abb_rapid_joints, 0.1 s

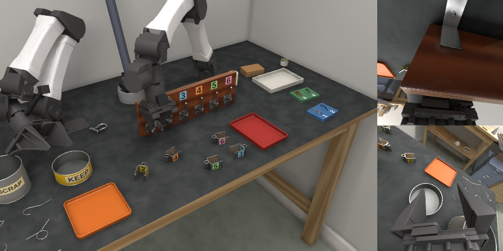R joints -55 -43 166 23 32 95, 285 -327 113, 86 25 -44, 47 -73 50, 75. L joints 58 28 83 60 102 56, 280 -46 57, 26 -2 -96, 1 100 -2, 29. Camera 1024 -395 645, -68 43 -59, 54 84 -1
T_ROB_R: MoveAbsJ [-54.7,-42.8,165.6,23.4,31.8,94.5], vmax, fine, tool0;
T_ROB_R: g_MoveTo 75.0;
T_ROB_L: MoveAbsJ [57.6,28.1,82.9,59.8,102.3,56.2], vmax, fine, tool0;
T_ROB_L: g_MoveTo 29.1;

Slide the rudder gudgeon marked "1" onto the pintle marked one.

T_ROB_R: MoveAbsJ [-53.9,-43.5,164.9,24.8,33.1,94.6], vmax, fine, tool0;
T_ROB_L: MoveAbsJ [57.6,28.1,83.0,59.6,102.3,56.2], vmax, fine, tool0;
T_ROB_L: g_MoveTo 42.1;
